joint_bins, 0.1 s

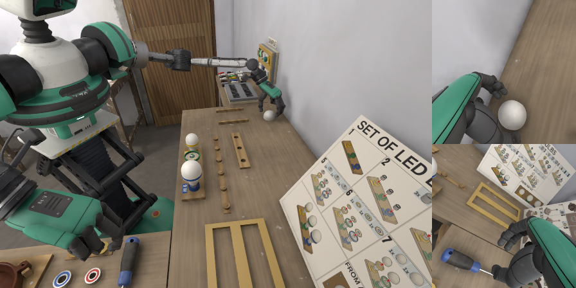R joints 32 43 -1 115 57 -92 -3, 506 -276 955, 1 0 -100, 89 45 1, 32, tips 15 23 124, 24 71 125, 6 70 125, -10 40 66, -22 39 59. L joints 53 62 -38 60 84 -55 -26, 592 530 837, 0 0 -100, -99 17 0, 66, tips 15 -6 124, 23 -87 125, 6 -88 125, -10 -40 66, -21 -39 60. Torso joints 225. Base. Camera 797 -351 1297, -40 71 -58, 89 46 -6

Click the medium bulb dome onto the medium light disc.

128 128 128 128 128 128 128 85 128 128 128 128 128 128 128 128 128 128 128 128 128 128 128 127 127 128 127 128 129 127 176 128 128 128 128 128 128 128 128 128 128 128 128 128 128 128 128 128 128 128
